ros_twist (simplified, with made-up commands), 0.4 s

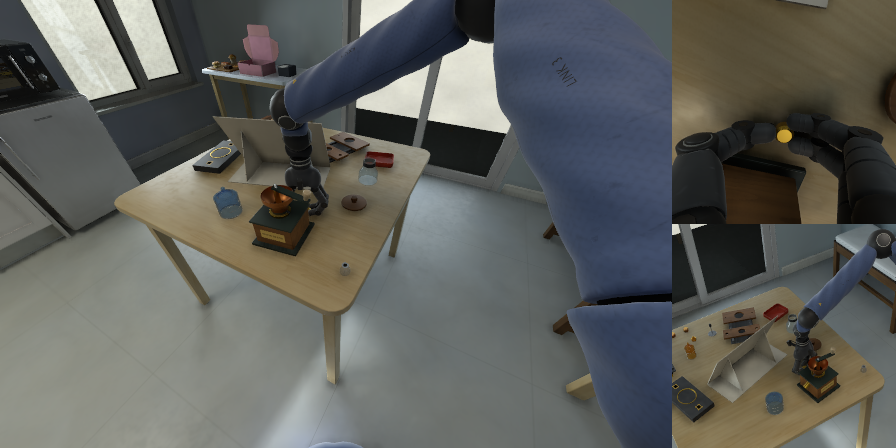R 806 77 3, 0 -3 -100, -13 -99 3, 12, tips 0 -21 158, 15 12 159, -15 16 159. Base. Camera 139 -4 553, 74 -2 -68, -3 -100 0

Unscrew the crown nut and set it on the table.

twist: {linear: {x: 0.000, y: 0.000, z: 0.000}, angular: {x: 0.00, y: 0.00, z: 0.00}}
gripper: {position: 0.021}
thumb: {thumb_x: 0.000, thumb_y: -0.016, thumb_z: 0.002}
index: {index_x: 0.000, index_y: 0.013, index_z: 0.000}
middle: {middle_x: 0.000, middle_y: 0.016, middle_z: 0.003}
cmd_vel: {linear: {x: 0.000, y: 0.000}, angular: {z: 0.000}}
